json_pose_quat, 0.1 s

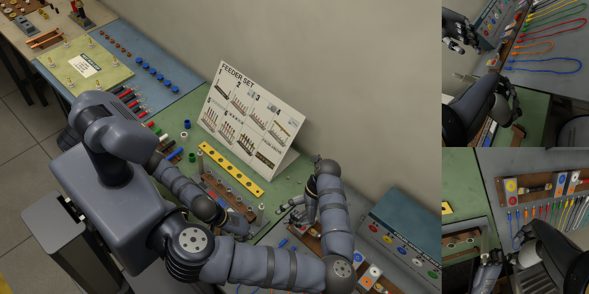R 414 -252 960, -70 47 -53, 19 -60 -78, 19, tips 15 23 124, 15 70 125, 7 43 74, -10 40 66, -21 39 60. L 289 -173 848, 0 0 -100, -70 71 0, 1, tips 17 -35 106, 19 -57 108, 7 -44 66, -10 -40 58, -21 -41 53. Base. Camera -94 -491 2027, 42 43 -80, 72 -70 0
{"right": {"position": [0.414, -0.252, 0.960], "rotation": [0.371, -0.840, -0.248, 0.309], "gripper": 0.019, "thumb": [0.015, 0.023, 0.124], "index": [0.015, 0.070, 0.125], "middle": [0.007, 0.043, 0.074], "ring": [-0.010, 0.040, 0.066], "little": [-0.021, 0.039, 0.060]}, "left": {"position": [0.289, -0.173, 0.848], "rotation": [0.001, 0.381, -0.925, 0.000], "gripper": 0.001, "thumb": [0.017, -0.035, 0.106], "index": [0.019, -0.057, 0.108], "middle": [0.007, -0.044, 0.066], "ring": [-0.010, -0.040, 0.058], "little": [-0.021, -0.041, 0.053]}, "base": [0.000, 0.000, 0.000]}

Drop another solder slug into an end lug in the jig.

{"right": {"index": [0.015, 0.071, 0.125]}, "left": {"position": [0.280, -0.153, 0.894], "rotation": [0.000, 0.391, -0.920, -0.001], "gripper": 0.000, "thumb": [0.018, -0.037, 0.104], "index": [0.019, -0.054, 0.106], "ring": [-0.010, -0.041, 0.058], "little": [-0.021, -0.041, 0.052]}}
